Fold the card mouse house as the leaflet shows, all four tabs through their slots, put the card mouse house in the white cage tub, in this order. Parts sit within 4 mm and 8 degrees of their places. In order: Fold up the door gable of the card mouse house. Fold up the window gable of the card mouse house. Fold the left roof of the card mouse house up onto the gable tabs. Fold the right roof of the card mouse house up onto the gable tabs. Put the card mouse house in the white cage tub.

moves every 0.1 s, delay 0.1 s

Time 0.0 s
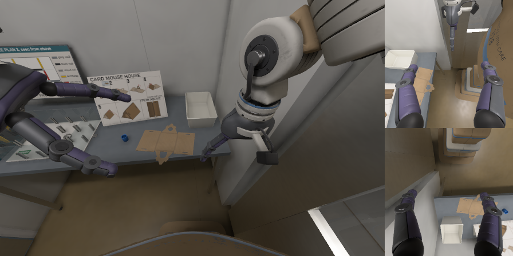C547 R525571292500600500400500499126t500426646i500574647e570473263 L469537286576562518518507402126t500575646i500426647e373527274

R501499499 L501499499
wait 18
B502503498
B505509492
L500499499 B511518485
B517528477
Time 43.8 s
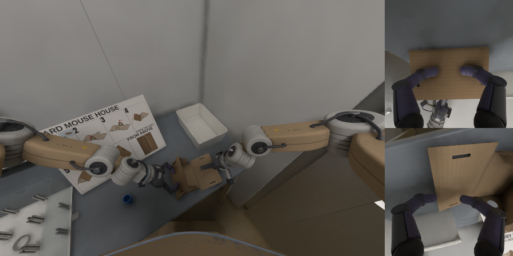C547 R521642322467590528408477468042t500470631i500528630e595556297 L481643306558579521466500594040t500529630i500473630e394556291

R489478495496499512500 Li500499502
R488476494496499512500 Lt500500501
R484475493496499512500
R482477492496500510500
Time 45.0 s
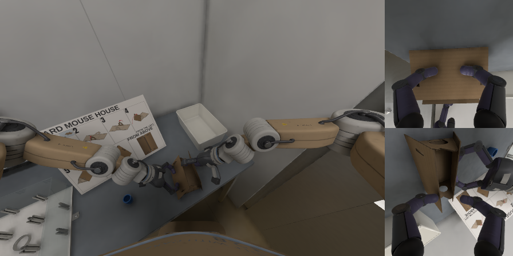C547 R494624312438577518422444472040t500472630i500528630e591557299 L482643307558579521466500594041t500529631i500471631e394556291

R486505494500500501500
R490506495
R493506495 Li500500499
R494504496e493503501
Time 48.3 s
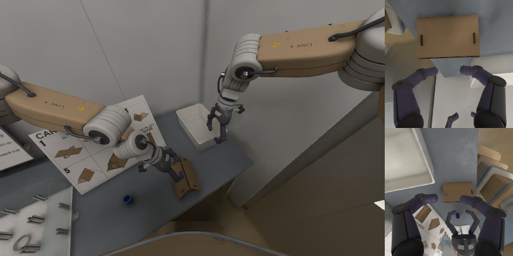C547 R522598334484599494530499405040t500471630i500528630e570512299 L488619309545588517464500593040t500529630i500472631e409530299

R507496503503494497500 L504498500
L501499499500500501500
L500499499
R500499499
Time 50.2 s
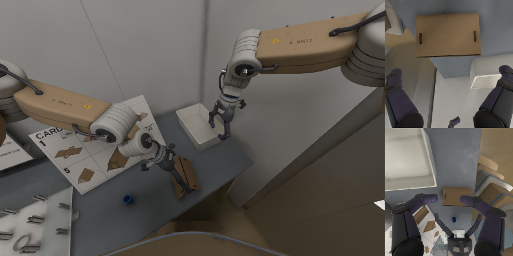C547 R523598336487599495535500406040t500471630i500528630e569510298 L489621309543589517464500593126t500597630i500405633e411531300

L501522499t500494505i500504503e503518503
L501521499t500497502i500504502e502518503
L500517498t500497502i500504503
L500511498t500498501i500501500
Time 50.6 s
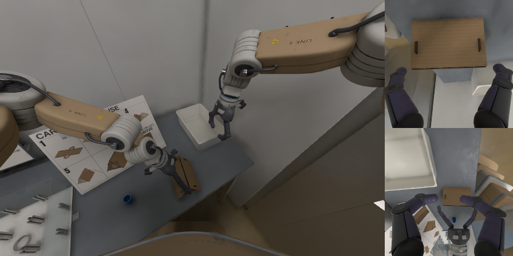C547 R523598335487599495535500406040t500471630i500528630e569510298 L489630309544589516465500594126t500593634i500410636e412537301

hold
Lt500499501
L500499499i500499500
Lt500497503i500503503
Lt500496503
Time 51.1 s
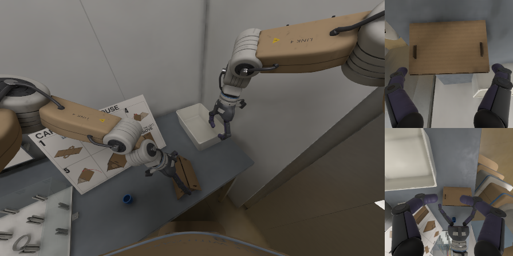C547 R523597336487599495535500406040t500471630i500528630e569510298 L489631309544588517465500593126t500591636i500410636e412538301

Lt500495504i500505504
Lt500495504i500505504
Lt500496503i500506504
Lt500499500i500503501
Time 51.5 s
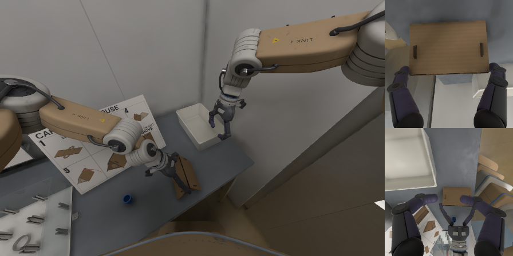C547 R523597336487599495535500406040t500471630i500528630e569510298 L489631309544588517464500593126t500586639i500414639e412538301

Lt500498500i500504501
hold
Lt500497502i500504502
Lt500497502
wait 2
L500495499
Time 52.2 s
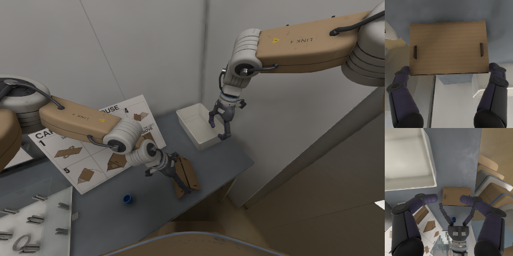C547 R523597336487599495535500406040t500471630i500528630e569510298 L489631309544588517464500593126t500586639i500415640e412538301

L500490499
L500479499
L500468500
L498458506
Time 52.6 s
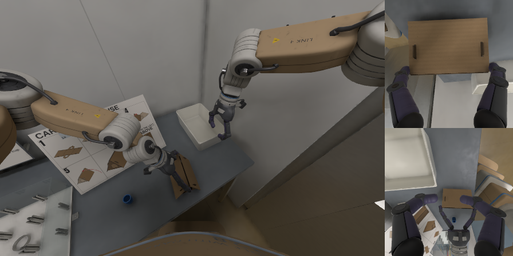C547 R523597336487599495535500406040t500471630i500528630e569510298 L489626309544588517464500593126t500586639i500415640e412535300

L495452514e491464492
L491454524e488467490
L489460531e488475490
L488469533e490484492
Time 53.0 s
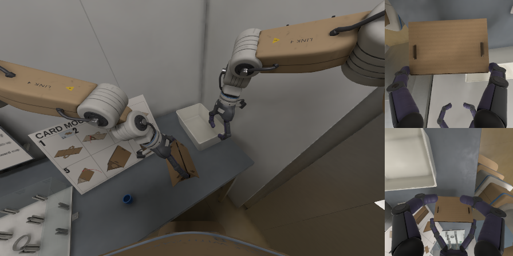C547 R523597336487599495535500406040t500471630i500528630e569510298 L486606319544588517464500593126t500586639i500415640e406520296

L488475531e493488494
L491482524
L494487517
L497493508
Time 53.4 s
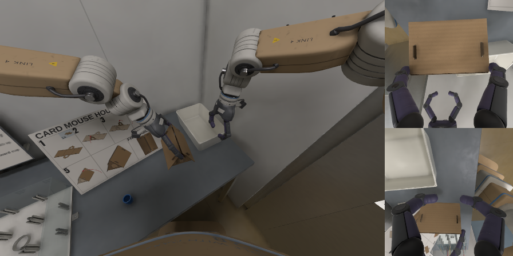C547 R523597336487599495535500406040t500471630i500528630e569510298 L482599329544588516465500594126t500586639i500415640e405516294

hold
hold
hold
hold
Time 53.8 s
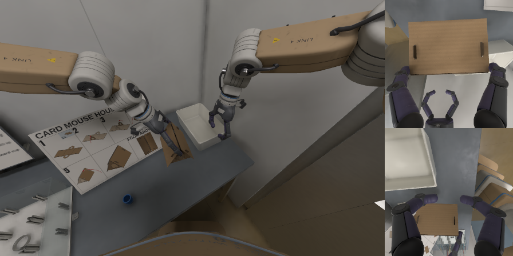C547 R523597335487599495535500406040t500471630i500528630e569510298 L481598330544588516465500594126t500586639i500415640e405516294

hold
L501499499
hold
L501499499
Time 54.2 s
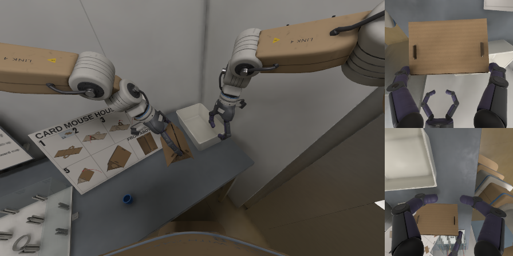C547 R523597335487599495535500406040t500471630i500528630e569510298 L481598330544588516465500594126t500586639i500415640e405516294

hold
hold
B500500496
B500500485
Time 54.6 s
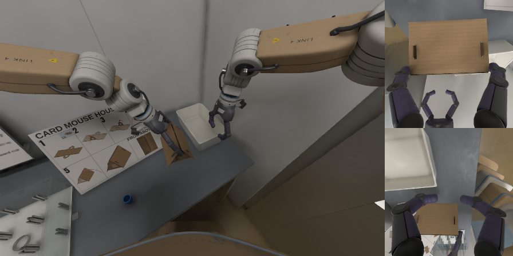C547 R523597335487599495535500406040t500471630i500528630e569510298 L481598330544588516465500594126t500586639i500415640e405516294

B500500468
B500500453
B500500441
B500500432
